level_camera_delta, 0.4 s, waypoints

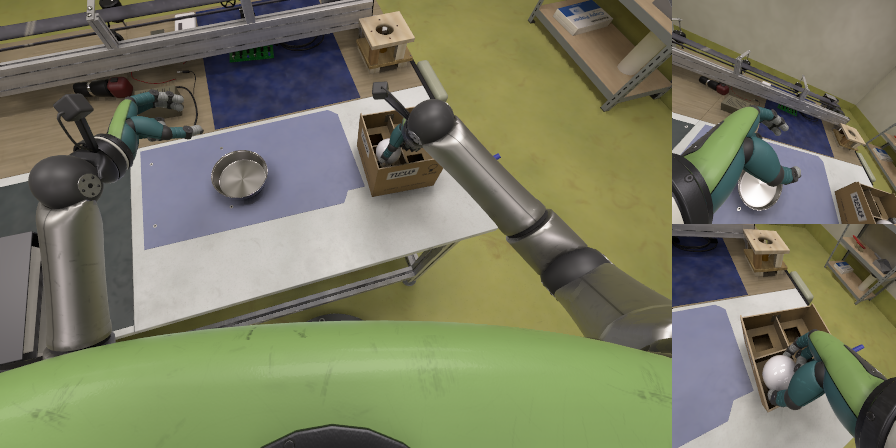R 127 586 444, -35 94 1, 50 18 84, 36, tips 15 11 124, 15 81 125, 6 44 66, -10 40 60, -21 39 54. L -274 425 395, 69 49 53, 60 1 -80, 61, tips 15 -9 124, 24 -85 125, 6 -85 125, -10 -40 66, -21 -39 60. Camera 726, 0 92 39, 100 0 0

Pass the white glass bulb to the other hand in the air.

R494410503506490510485t501515499i501486498m500500497r500501497l500500498 L571504538501533514499t500500500i500500500m500501500r500500500l500499499
